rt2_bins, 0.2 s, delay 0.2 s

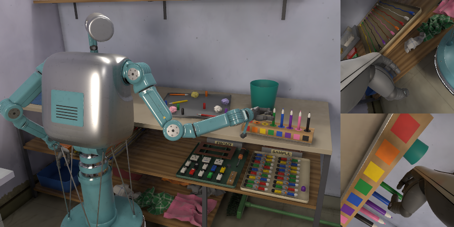R 339 -828 855, 26 -96 -9, 97 26 3, 9, tips 18 30 106, 18 64 108, 7 44 74. L 111 323 479, -26 0 -97, -97 0 26, 46, tips 15 -16 124, 21 -77 125, 4 -77 125. Base. Camera -1123 -945 1456, 84 38 -38, 40 -92 -4

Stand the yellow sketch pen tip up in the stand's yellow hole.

0 134 153 150 135 130 144 226 128 127 128 128 128 128 128 128 128 128 128 128 128 128 128 132 128 128 128 128 128 128 128 128 128 128 128 128
